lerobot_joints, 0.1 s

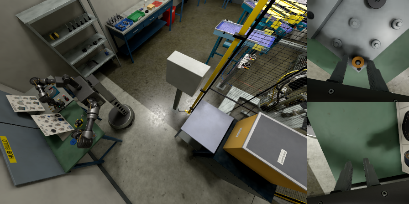R joints 111 39 -118 125 -69 4 79, 435 -270 976, 0 0 -100, 100 6 0, 24. L joints 96 51 -119 131 -68 -13 111, 376 323 885, 0 0 -100, -83 -56 0, 40. Torso joints 762. Base. Camera -129 1108 2245, -25 -35 -90, -69 71 -9
{"right_j1.pos": 110.6, "right_j2.pos": 39.4, "right_j3.pos": -118.3, "right_j4.pos": 125.4, "right_j5.pos": -68.9, "right_j6.pos": 4.4, "right_j7.pos": 79.4, "right_grip.pos": 22, "left_j1.pos": 95.9, "left_j2.pos": 50.7, "left_j3.pos": -119.1, "left_j4.pos": 130.7, "left_j5.pos": -68.3, "left_j6.pos": -12.8, "left_j7.pos": 110.7, "left_grip.pos": 36, "t1.pos": 761.9, "forward.pos": 0.0, "left.pos": 0.0, "turn_left.pos": 0.0}

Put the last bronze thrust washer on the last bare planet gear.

{"right_j1.pos": 110.7, "right_j2.pos": 39.4, "right_j3.pos": -118.3, "right_j4.pos": 125.5, "right_j5.pos": -68.9, "right_j6.pos": 4.4, "right_j7.pos": 79.4, "right_grip.pos": 22, "left_j1.pos": 95.8, "left_j2.pos": 50.7, "left_j3.pos": -119.1, "left_j4.pos": 130.7, "left_j5.pos": -68.3, "left_j6.pos": -12.9, "left_j7.pos": 110.7, "left_grip.pos": 11, "t1.pos": 761.9, "forward.pos": 0.0, "left.pos": 0.0, "turn_left.pos": 0.0}
